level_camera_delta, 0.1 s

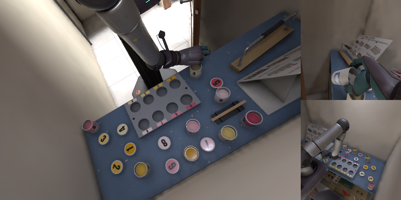R 84 578 479, 39 80 45, 92 -37 -15, 44, tips 13 14 124, 24 75 126, 6 73 125, -9 40 60, -20 38 54. Base. Camera 697, -23 88 41, 97 25 0

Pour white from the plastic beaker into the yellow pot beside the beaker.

R502495502486499507485t504537490i498481496m499482494r500500500l500500500 B500500500
